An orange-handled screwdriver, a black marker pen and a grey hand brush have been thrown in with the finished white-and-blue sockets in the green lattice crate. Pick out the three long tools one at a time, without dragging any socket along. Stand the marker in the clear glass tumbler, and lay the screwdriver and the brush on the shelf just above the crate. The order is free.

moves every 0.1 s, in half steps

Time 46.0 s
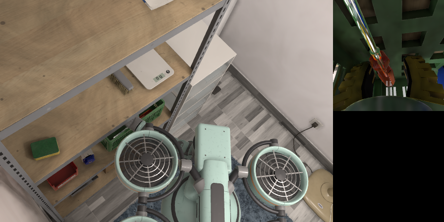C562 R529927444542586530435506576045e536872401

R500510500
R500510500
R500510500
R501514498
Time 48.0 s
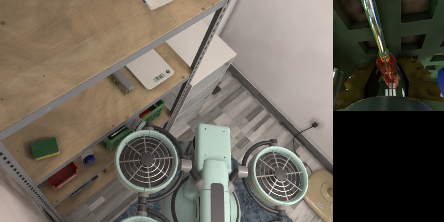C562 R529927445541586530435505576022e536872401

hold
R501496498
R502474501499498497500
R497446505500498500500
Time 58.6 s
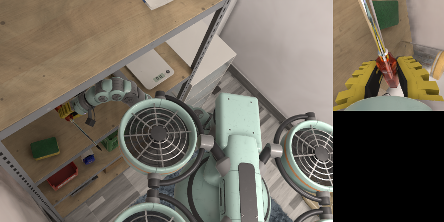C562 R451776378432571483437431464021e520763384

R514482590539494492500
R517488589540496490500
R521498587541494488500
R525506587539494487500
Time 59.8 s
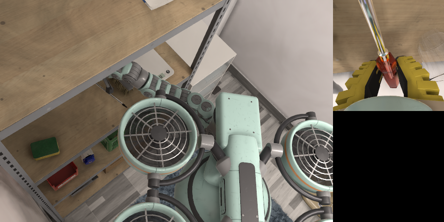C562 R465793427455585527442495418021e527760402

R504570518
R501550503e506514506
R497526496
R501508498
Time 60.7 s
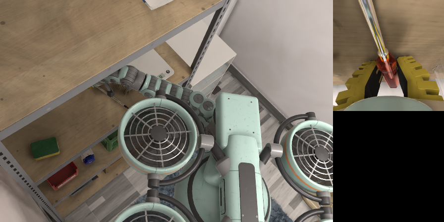C562 R466805430457586528445500417021e528764403

R500510500
R500510500
R500498500
hold
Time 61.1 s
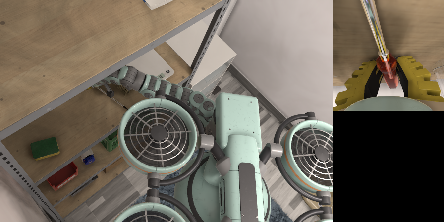C562 R466806430457586529445500417021e528764403

hold
hold
hold
hold
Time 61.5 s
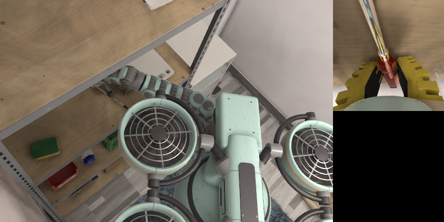C562 R466805430457586528445500417021e527764403

R500500500500500500533
hold
hold
hold
hold
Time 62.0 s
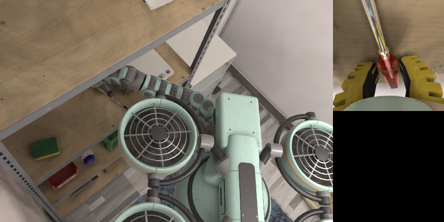C562 R466805430457586528445500417038e527764403

hold
hold
hold
R503496499
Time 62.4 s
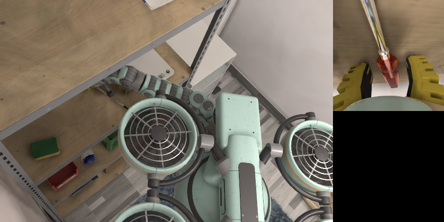C562 R466805430457586528445500417051e527764403

R506478497
R510456494
R510432482498502504500
R508422468494506506500
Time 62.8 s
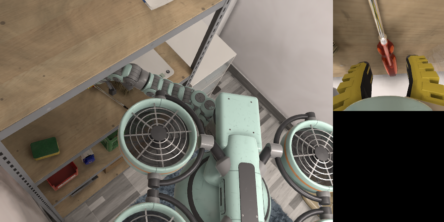C562 R468796427456585528444499417051e529761403

R496432441488510514500
R483450415480514519500e491510454
R472476398475518520500e483520443
R466492392476518519500
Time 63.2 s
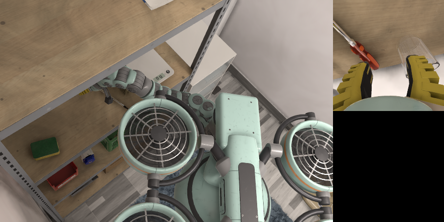C562 R464787411448582522437480425051e529761395

R466502392478516515500
R465508389477514513500e479518434
R469510391478516511500e476526423
R471512391480516512500e478528419
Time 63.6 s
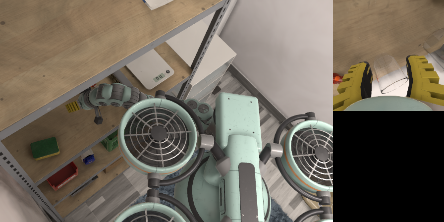C562 R457788389443580516432464436051e524765381

R478514390481514510500e484522425
R482514392481514506500e487514429
R487510390482514504500e491508429
R491510388484516505500
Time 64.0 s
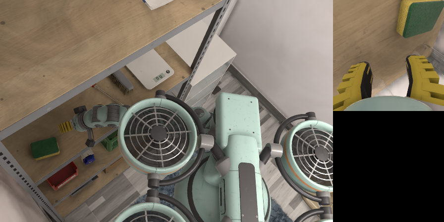C562 R454791367440579511428453449051e522768366

R500508388484516505500
R504506388485516503500
R509502388485516503500
R512500390487516502500
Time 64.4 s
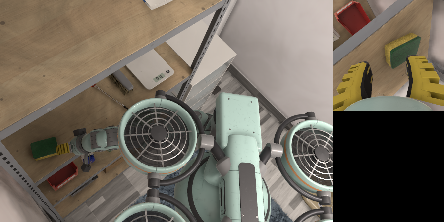C562 R455792344439579510424446463051e522768352

R517500398489516503500e506498428
R518498409490514501500e508500431
R516500429492512502500e508500448
R513498452495508502500
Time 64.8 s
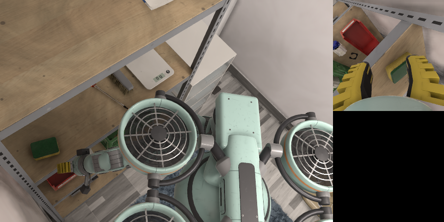C562 R458792328439578510422443473051e524768339

R506500476497504501500
R502500492
hold
hold
hold
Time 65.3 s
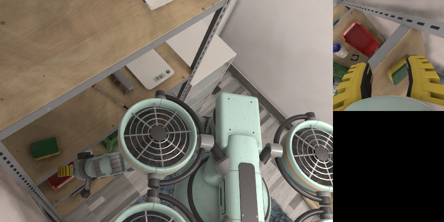C562 R459792325439579510422443475051e524768337

hold
R500502500
hold
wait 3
R502504501
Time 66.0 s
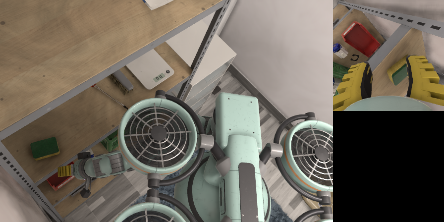C562 R459792325439579510422443475051e524768337

R502510501e501512498
R500518500e501518498
R498524499e498526499
R500530500e500532500
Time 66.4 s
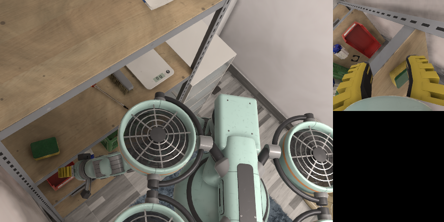C562 R459796326439579510422443475051e525771337

R502538501e500540500
R500542500e500542500
R500550500e500548500
R500554500e502550501
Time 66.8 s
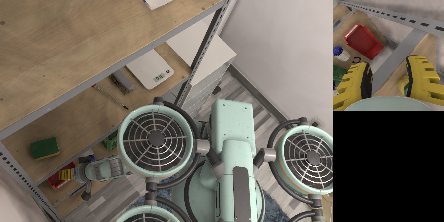C562 R459804326439579510422443475051e525780337

R500550500e502546501
R500544500e500542500
R500540500e500540500
R500540500e500540500
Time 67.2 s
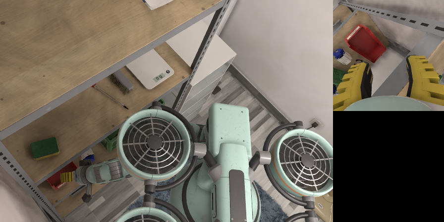C562 R459815326439579510422443475051e525789337

R500538500e500538500
R501536498e500538500
R501542498e500542500
R500546500e500546500
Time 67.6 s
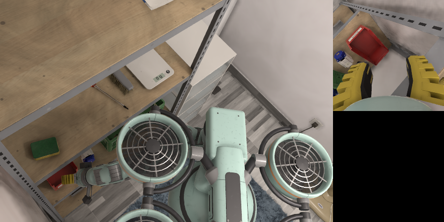C562 R459823325439579510422443475051e525797337

R500544500e500544500
R500544500e500544500
R500544500e500544500
R499544502e500544500
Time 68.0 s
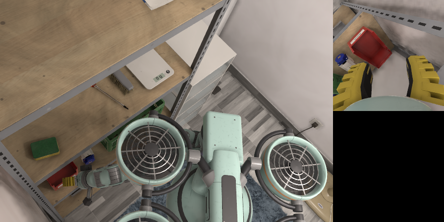C562 R459832325439579510422443475051e525806337

R500538500e500540500
R500542500e500544500
R500548500e500548500
R500548500e500548500
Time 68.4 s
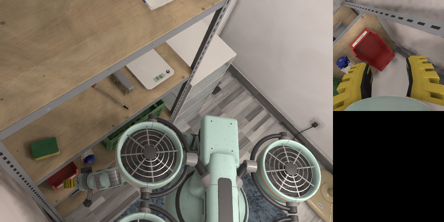C562 R459841326439579510422443475051e525815337

R500548500e500546500
R500542500e500542500
R500540500e500540500
R500542500e500542500
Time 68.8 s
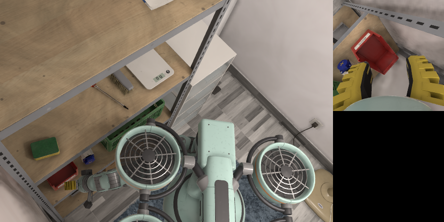C562 R459848326439579510422443475051e525824337

R500542500e500542500
R500544500e500542500
R500538500e500538500
R500538500e500538500
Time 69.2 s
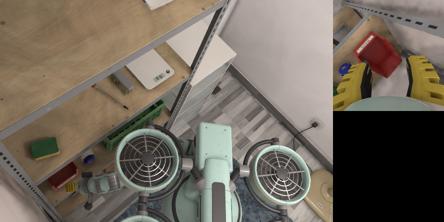C562 R459858325439579510422443475051e525832337

R500536500e500538500
R500542500e500542500
R500542500e500542500
R500540500e500540500
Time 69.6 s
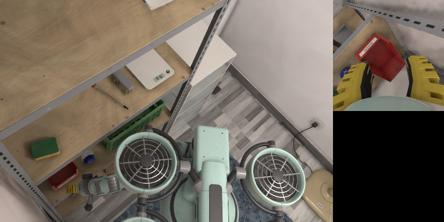C562 R459866325439579510422443475051e525840337

R500538500e500540500
R500544500e500544500
R500546500e500546500
R500544500e500544500
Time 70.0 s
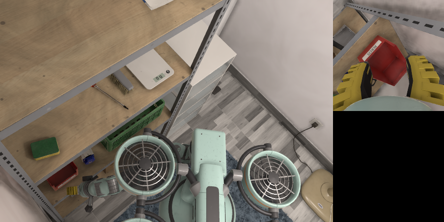C562 R459875326439579510422443475051e525849337

R500544500e500544500
R500544500e500544500
R500542500e500542500
R500536500e500538500
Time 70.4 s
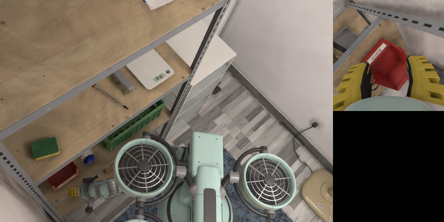C562 R459882326439579510422443475051e525857337

R500528500e498532499
R500520500e498524499
R500512500e502514501
hold
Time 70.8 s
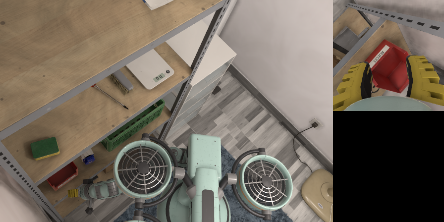C562 R459887325439579510422443475051e525862337

hold
hold
R488502521496504500476
R477502547494508499500
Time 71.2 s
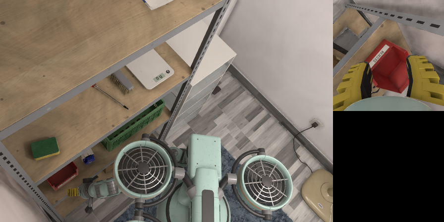C562 R458887328439579510422442477051e524863337

R465502576489512499500
R461500591487514499500
R463500605484516500500
R466498611483518502500
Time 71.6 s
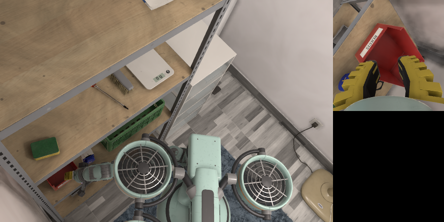C562 R450887346440580509420441490029e519862349

R471494614485518503500
R478492614485520503500e483500573
R486488613485520506500
R490490613485520506500
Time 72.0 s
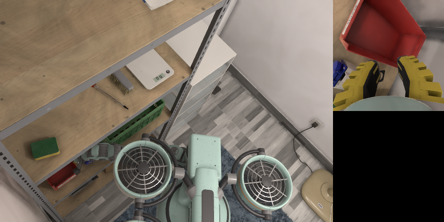C562 R446884369439579508421439508029e515862364

R497490617488520505500
R503490618488520505500
R511486616489520508500
R517488614490522506500
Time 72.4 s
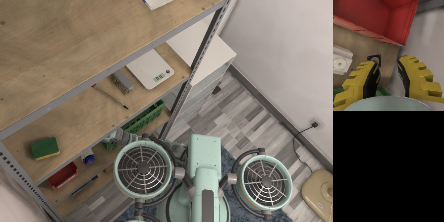C562 R447882390438578510425437522029e516861380

R522490613490522506500
R527490613491522504500
R536490613491520504500
R543490608492520502500
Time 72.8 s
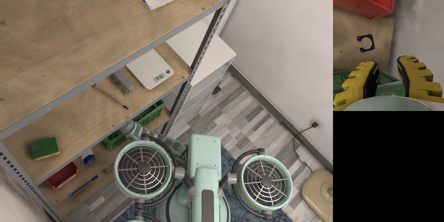C562 R454880415437576515433437538029e520860394

R554498605489522499500
R560506595487522495500
R566530584482520490500
R566554566478520486500
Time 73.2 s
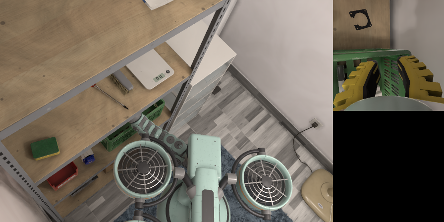C562 R464881432441579516437442552029e527860406

R563582539475518479500
R555598512472514476500
R545608488472510473500
R540606477472508473500
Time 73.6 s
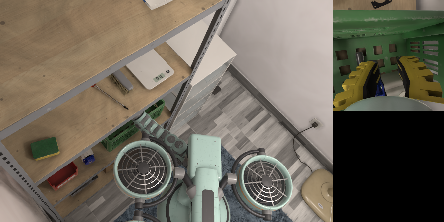C562 R477903436458591504435467569029e531867412

R535596469474508477500
R532586467476506478500
R526568469481504480500
R518548476487502486500e495520493
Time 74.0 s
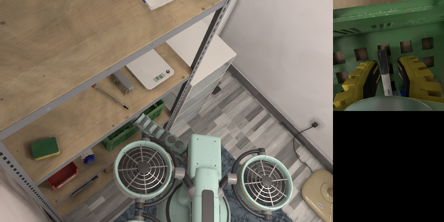C562 R482918430471595491435487575029e532873412

R509524489
R503510495
R500500500500500500500
hold
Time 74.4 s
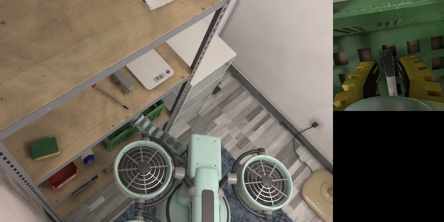C562 R483921429473596490435489575029e531876411

hold
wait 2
R502504501
R502508501
R504512502
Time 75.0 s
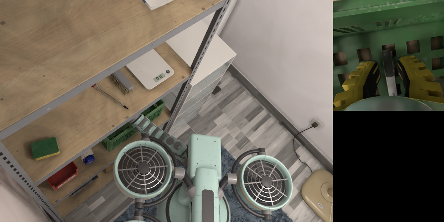C562 R483921429472596490435489575029e531876411

R504512502
R502512501
R499510502
R499510502
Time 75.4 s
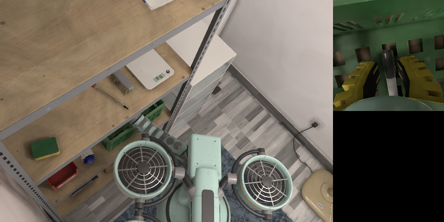C562 R483924429473596490435490575029e532877411

R499510502
R500512500
R500512500
R500510500
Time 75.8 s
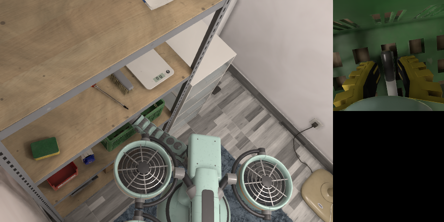C562 R483926429473596490435489575029e532878411

R499510502
R499510502
R499510502
R499512502
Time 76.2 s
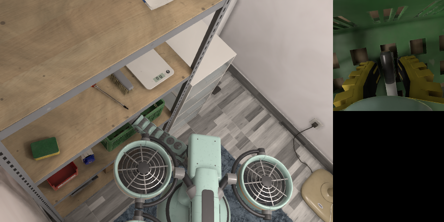C562 R483928430473596489435490575030e531878412

R500500500
hold
hold
hold
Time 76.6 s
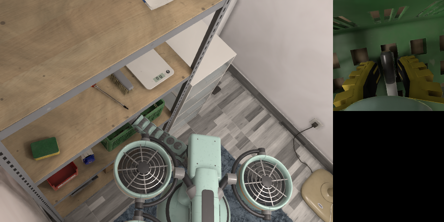C562 R483928429473596489435490575029e531878412

hold
hold
R500500500500500500483
hold
hold
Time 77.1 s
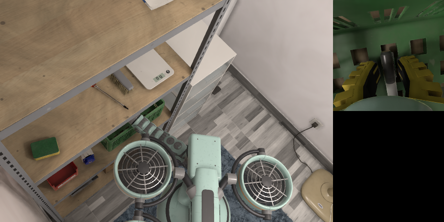C562 R483928429473596489435490575029e531878412

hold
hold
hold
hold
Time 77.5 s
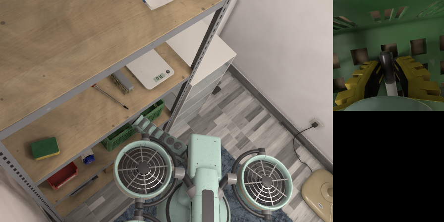C562 R483927429473596490435490575018e531878412

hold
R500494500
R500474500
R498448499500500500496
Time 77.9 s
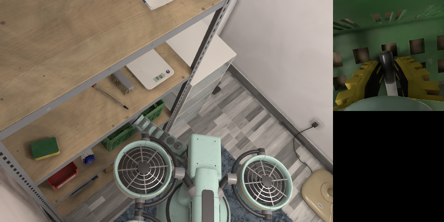C562 R483924429473596490435489575018e531877412

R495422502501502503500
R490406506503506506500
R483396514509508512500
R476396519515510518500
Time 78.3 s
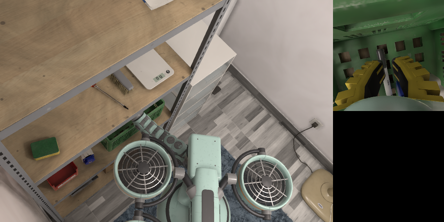C562 R481905431467594495439482577014e531870412

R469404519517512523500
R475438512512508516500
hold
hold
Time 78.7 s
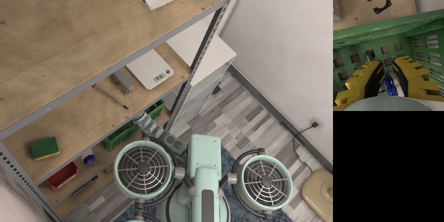C562 R477895433458591504445471578014e531864411

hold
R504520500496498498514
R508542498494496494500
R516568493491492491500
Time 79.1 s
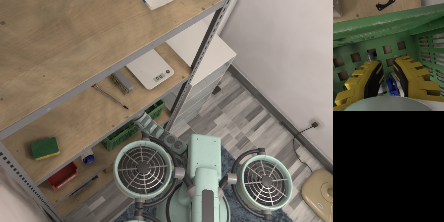C562 R478900433461592501442475578021e531866411

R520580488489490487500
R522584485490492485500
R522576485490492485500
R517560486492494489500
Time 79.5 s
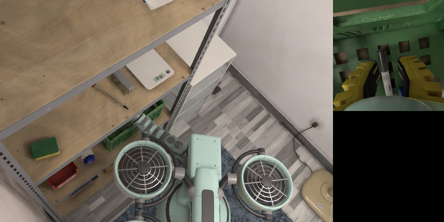C562 R482916430470595491436487575029e532873412

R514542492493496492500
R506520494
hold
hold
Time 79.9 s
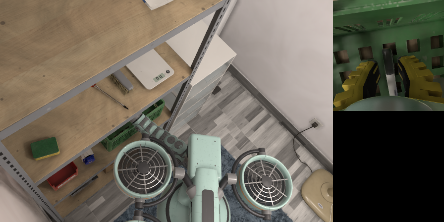C562 R484920429472596489435490575029e532875412

R500500500
hold
R500502500
R500504500
R500508500
R500508500
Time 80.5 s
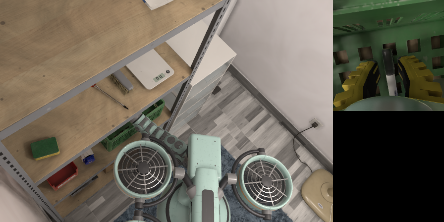C562 R483921429472595489435490575029e532876412

R499508502
R499508502
R499508502
R500510500
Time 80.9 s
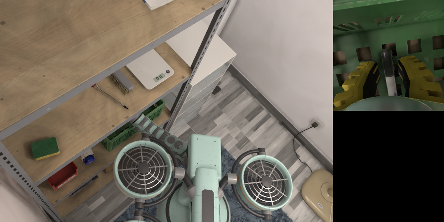C562 R483923429472596489435490575029e532876412

R500510500
R500510500
R499508502
R499508502
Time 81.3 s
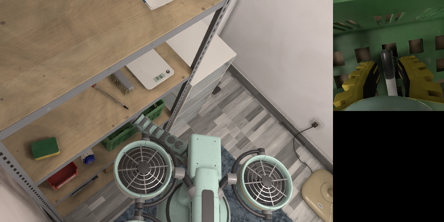C562 R483924429472596489435490575029e532877412

R500508500
R500510500
R500510500
R500508500
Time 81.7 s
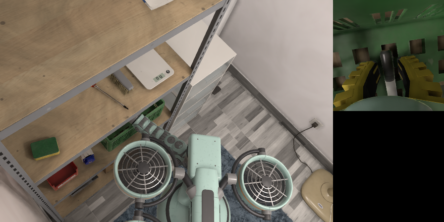C562 R483926429472596489435490575029e532877412

R502506496499500497500
R506504494497500496500
R507502492496500495500
R508502490494500494500
